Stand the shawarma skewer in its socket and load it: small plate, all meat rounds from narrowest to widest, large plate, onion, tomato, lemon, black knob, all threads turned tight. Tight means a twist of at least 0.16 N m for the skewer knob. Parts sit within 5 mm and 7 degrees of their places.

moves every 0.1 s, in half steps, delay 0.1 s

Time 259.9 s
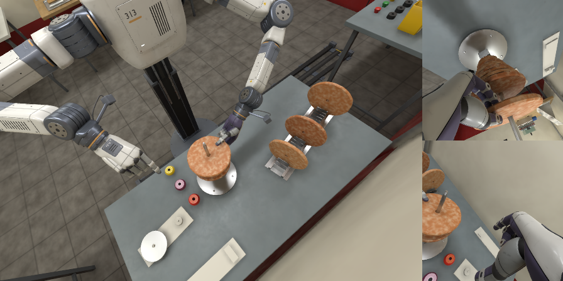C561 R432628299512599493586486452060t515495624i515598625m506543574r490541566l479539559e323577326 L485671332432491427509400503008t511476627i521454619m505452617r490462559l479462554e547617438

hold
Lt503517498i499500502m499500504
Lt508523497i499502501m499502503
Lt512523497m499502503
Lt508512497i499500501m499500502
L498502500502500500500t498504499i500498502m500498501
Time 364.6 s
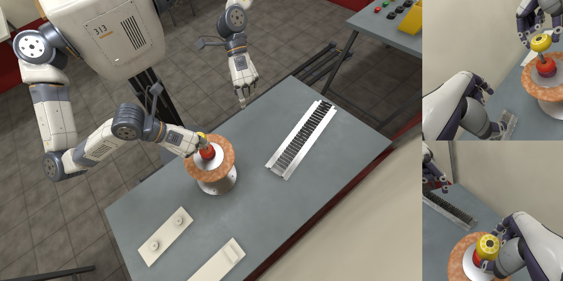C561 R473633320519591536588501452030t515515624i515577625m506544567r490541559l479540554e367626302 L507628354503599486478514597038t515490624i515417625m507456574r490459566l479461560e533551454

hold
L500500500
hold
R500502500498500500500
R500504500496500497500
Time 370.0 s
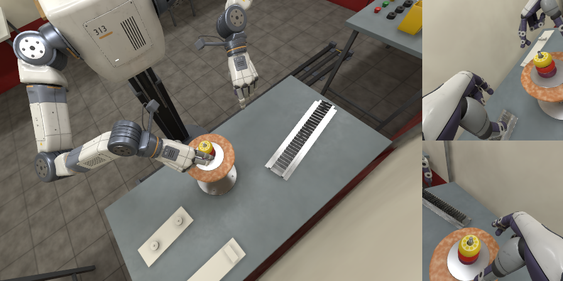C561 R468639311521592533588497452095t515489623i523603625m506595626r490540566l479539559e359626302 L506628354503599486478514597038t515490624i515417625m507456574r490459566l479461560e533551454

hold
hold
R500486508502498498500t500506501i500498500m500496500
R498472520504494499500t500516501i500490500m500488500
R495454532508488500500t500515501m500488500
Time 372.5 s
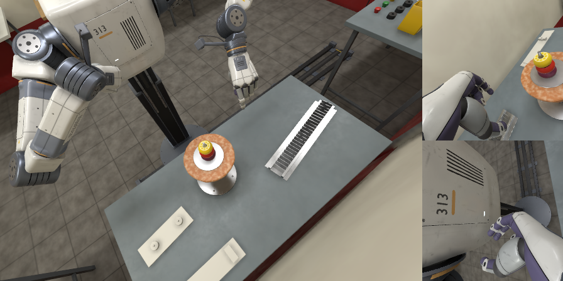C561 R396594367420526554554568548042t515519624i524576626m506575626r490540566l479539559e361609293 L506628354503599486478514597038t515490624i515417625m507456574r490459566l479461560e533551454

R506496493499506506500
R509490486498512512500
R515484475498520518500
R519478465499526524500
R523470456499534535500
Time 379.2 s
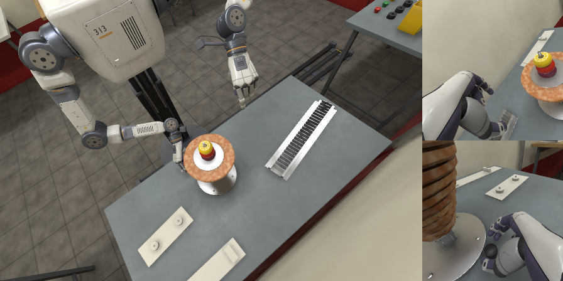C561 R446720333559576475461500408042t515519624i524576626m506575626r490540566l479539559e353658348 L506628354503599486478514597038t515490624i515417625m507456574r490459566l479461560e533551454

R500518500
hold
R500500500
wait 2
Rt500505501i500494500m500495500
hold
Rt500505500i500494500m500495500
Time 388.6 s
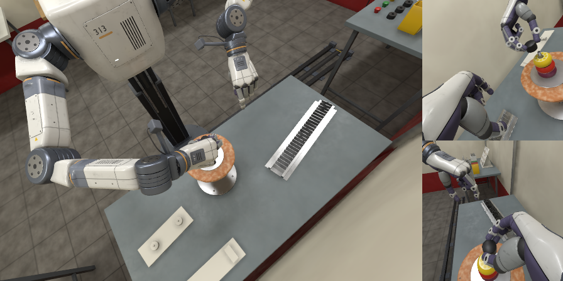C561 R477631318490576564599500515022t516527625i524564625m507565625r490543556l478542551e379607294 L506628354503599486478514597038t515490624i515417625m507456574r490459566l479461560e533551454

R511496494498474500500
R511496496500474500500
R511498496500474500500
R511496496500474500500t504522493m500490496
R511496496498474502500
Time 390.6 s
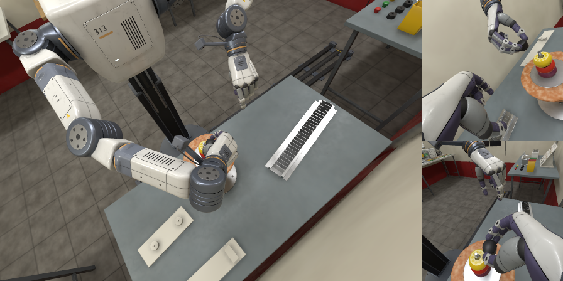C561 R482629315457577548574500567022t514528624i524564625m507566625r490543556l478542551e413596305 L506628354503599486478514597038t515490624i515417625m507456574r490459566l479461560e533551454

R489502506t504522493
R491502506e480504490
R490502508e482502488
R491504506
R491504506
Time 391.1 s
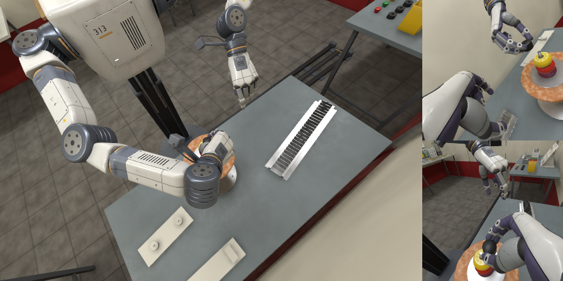C561 R479630316457577548574500567022t515528625i524564625m507565625r490543556l478542551e408598303 L506628354503599486478514597038t515490624i515417625m507456574r490459566l479461560e533551454

R491504506
R491504506
R491506506
R491504506
R491506504
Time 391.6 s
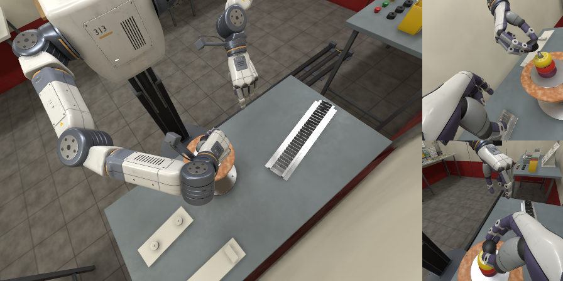C561 R477631318457577548574500567022t515528625i524564625m507565625r490543556l478542551e405600301 L506628354503599486478514597038t515490624i515417625m507456574r490459566l479461560e533551454

R493508503
R495510503
R495510503
R495512503
R496512501
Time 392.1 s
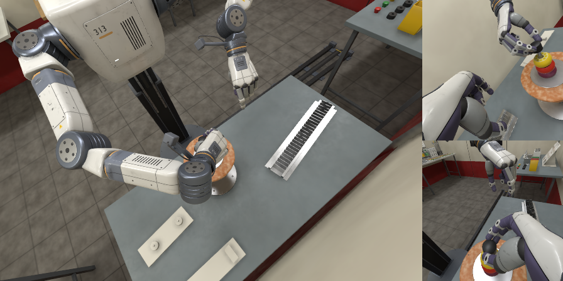C561 R475633319457577548574500567022t515528625i524564625m507565625r490543556l478542551e402602301 L506628354503599486478514597038t515490624i515417625m507456574r490459566l479461560e533551454

R498510502
R500512500
R500500500
hold
hold
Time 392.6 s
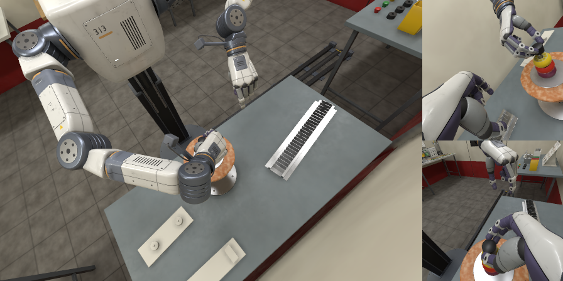C561 R475635319457577548574500567022t517527625i524564625m507565625r490543556l478542551e402603301 L506628354503599486478514597038t515490624i515417625m507456574r490459566l479461560e533551454

hold
hold
R500500500
R500498500
R500490498500504500500
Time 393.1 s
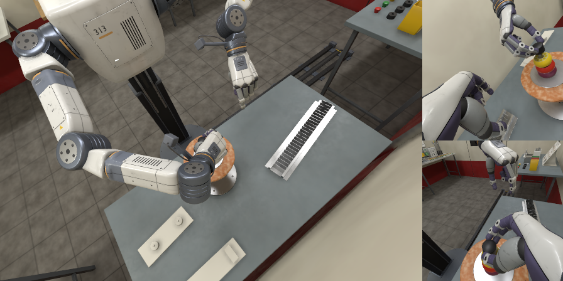C561 R475635319457577548574500567022t516527625i524564625m507565625r490543556l478542551e402603301 L506628354503599486478514597038t515490624i515417625m507456574r490459566l479461560e533551454

R501482496500508500500
R499484494500516500500
R498490491500522500500
R496496489500526500500
R496496489500526500500t501522493
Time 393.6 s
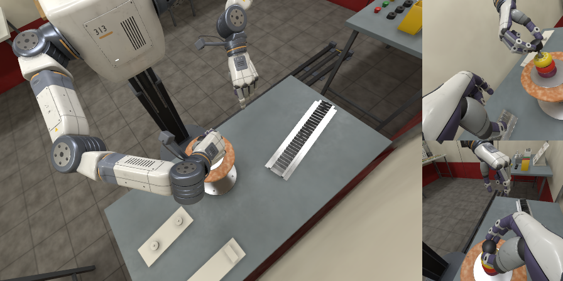C561 R475632318462577552581500559022t516527625i524564625m507565625r490543556l478542551e397603298 L506628354503599486478514597038t515490624i515417625m507456574r490459566l479461560e533551454

R496498489500526500500
R498498489500526500500
R498498491500526500500
R496496491500526500500
R496496489500526498500
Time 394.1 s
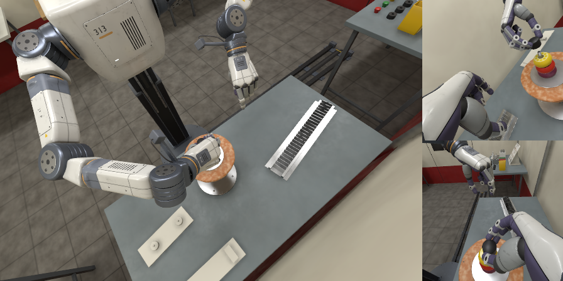C561 R474632316475577559592501538022t516527625i524564625m507565625r490543556l478542551e387606295 L506628354503599486478514597038t515490624i515417625m507456574r490459566l479461560e533551454

R496498489500526498500e457500489
R496498491500528500500
R498496491500528500500
R498496491500526500500
R498496491500526500500
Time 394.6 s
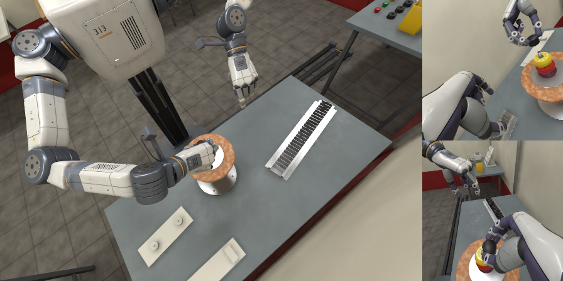C561 R474631314490577563599500515022t516527625i524564625m507565625r490543556l478542551e376607293 L506628354503599486478514597038t515490624i515417625m507456574r490459566l479461560e533551454

R496498491500526500500
R496498491500526500500
R496498491500526500500
R498496491502526500500
R498498491500524500500
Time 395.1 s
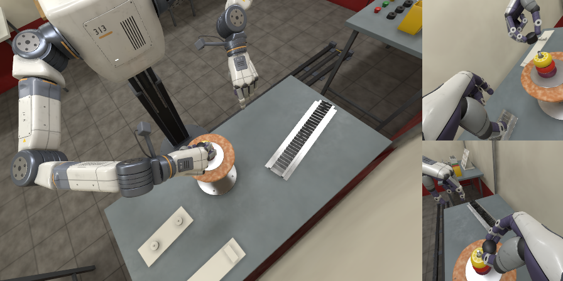C561 R474630311505577564600500492022t516527625i524564625m507565625r490543556l478542551e367607292 L506628354503599486478514597038t515490624i515417625m507456574r490459566l479461560e533551454

R497498493500522500500
R499498496500514500500
hold
R500500500
hold
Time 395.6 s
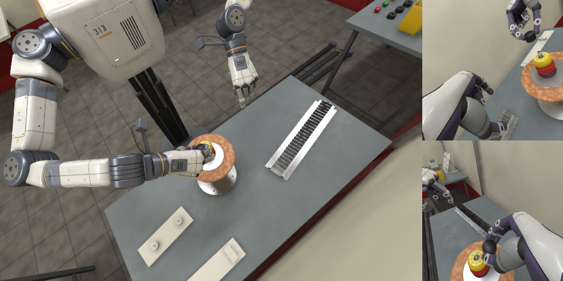C561 R474629310515577562597500477022t516527625i524564625m507565625r490543556l478542551e362606292 L506628354503599486478514597038t515490624i515417625m507456574r490459566l479461560e533551454

hold
R500500502
R499502506
R500502510
R500504512
R500504512
R500504512
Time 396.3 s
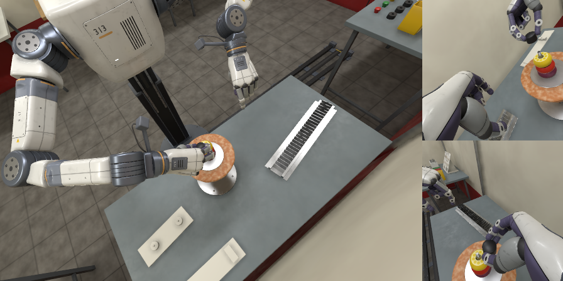C561 R474630311515577563597500477022t516527625i524564625m507565625r490543556l478542551e362607292 L506628354503599486478514597038t515490624i515417625m507456574r490459566l479461560e533551454

R500502512
R500502512
R500504510
R500506510
R500506512
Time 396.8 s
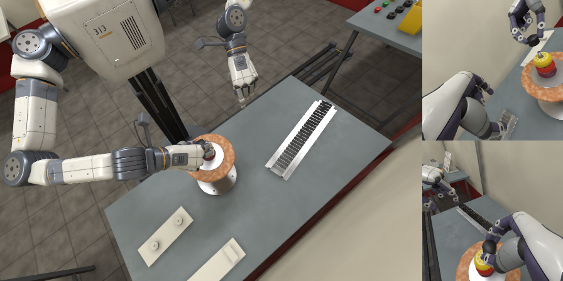C561 R474631314515577563597500477022t516527625i524564625m507565625r490543556l478542551e361607292 L506628354503599486478514597038t515490624i515417625m507456574r490459566l479461560e533551454

R501504513
R500504510e498494498
R500504510
R500506508
R500510508
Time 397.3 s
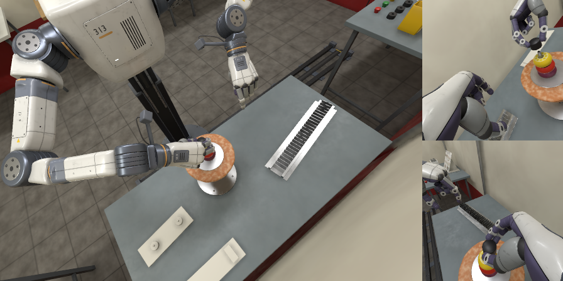C561 R474632317515577562597500477022t516527625i524564625m507565625r490543556l478542551e361607292 L506628354503599486478514597038t515490624i515417625m507456574r490459566l479461560e533551454

R501510506
R501510506
R499510506
R499510504t501522493m500492498
R500512500
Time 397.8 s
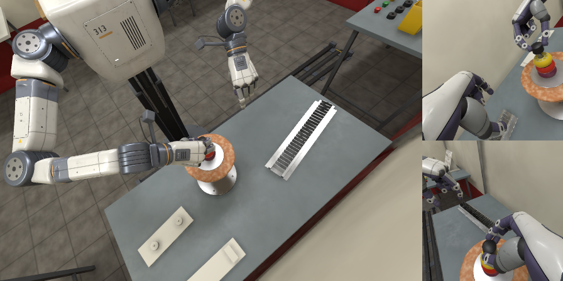C561 R474635319515577563597500477022t516527625i524564625m507565625r490543556l478542551e361608292 L506628354503599486478514597038t515490624i515417625m507456574r490459566l479461560e533551454

R500512498
R500512500m499491496
R500512500
R500512500
R500500500
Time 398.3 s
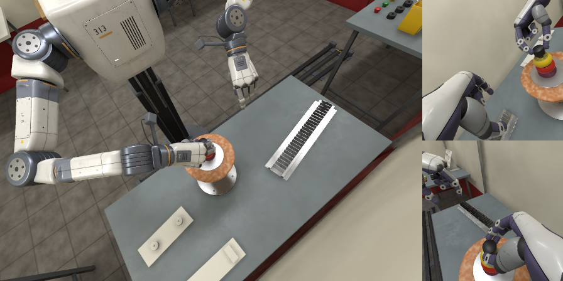C561 R474637319515577563597500477022t515528624i524564626m506565625r490543556l478542551e361609293 L506628354503599486478514597038t515490624i515417625m507456574r490459566l479461560e533551454

hold
hold
hold
hold
hold
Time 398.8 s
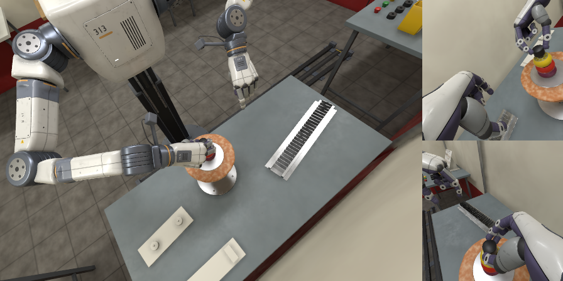C561 R474637319515577563597500477022t515528624i524564626m506565625r490543556l478542551e361609293 L506628354503599486478514597038t515490624i515417625m507456574r490459566l479461560e533551454

hold
Rt501515496i499492498m500494498
Rt500503500i500498500m500499500
Rt500498500i500502500m500501500
Rt500497500i500503500m500503500
Rt500494500i500507500m500507500r500499501l500500501
Rt500493500i499508500m500509500r500498504l500499503
Rt500496500i499505500m500505500r500499503l501497504
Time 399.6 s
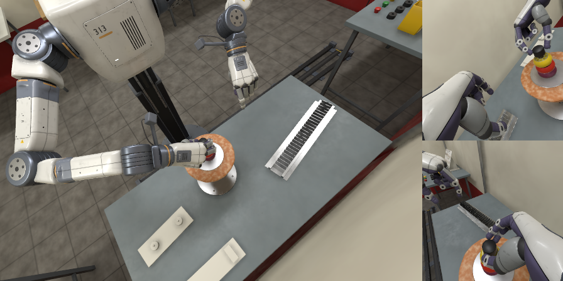C561 R474637319515577562597500477030t515524625i524568626m506569625r490543556l478542551e361609293 L506628354503599486478514597038t515490624i515417625m507456574r490459566l479461560e533551454

Rm500501500r500499506l500499504
Rr500499505l500499502
Rr500500504l500500502
Rr500500502
R500498500496500501500r500500502l501500502
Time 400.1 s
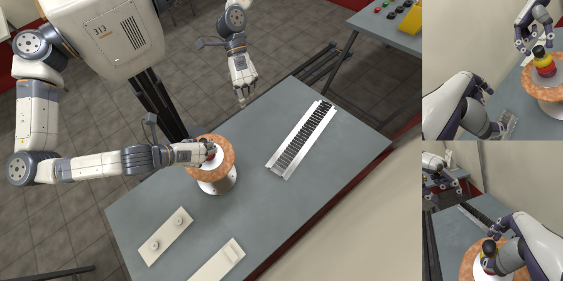C561 R474637319515577563597500477039t515520625i523573626m506574625r490541563l478539556e361610293 L506628354503599486478514597038t515490624i515417625m507456574r490459566l479461560e533551454

R500498500491500502500
R500498502485500503500l500500502
R501500504481500504500l500500502
R501498504474500505500
R501498506470500506500r500500501
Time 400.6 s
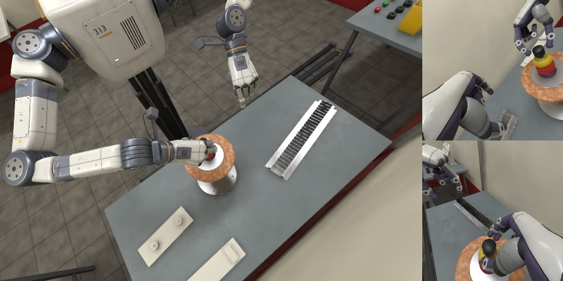C561 R474637319513583555597500477039t515520625i523573626m506573625r490541565l479539558e362607292 L506628354503599486478514597038t515490624i515417625m507456574r490459566l479461560e533551454

R500500508466500507500
R503500507466500507500
R503498507466500507500
R501500506466500507500
R501500506468500508500
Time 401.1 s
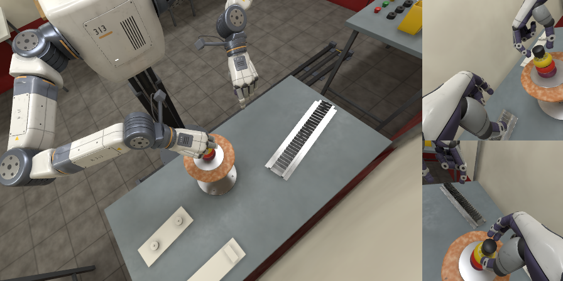C561 R474637320507595529597500477039t515520625i523573626m506573625r490541566l479539559e367601290 L506628354503599486478514597038t515490624i515417625m507456574r490459566l479461560e533551454

R501500504470500508500
R501500504474500507500
R501500504478500506500
R502500502485500503500
R500500502489500502500
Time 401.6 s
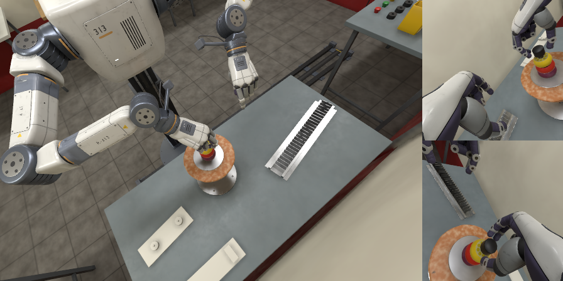C561 R474638320501600504597500477039t515520625i523573626m506573625r490541566l479539559e374598290 L506628354503599486478514597038t515490624i515417625m507456574r490459566l479461560e533551454

hold
hold
hold
Rt500506500i500493500m500495500
hold
Rt500506500i500493500m500495500
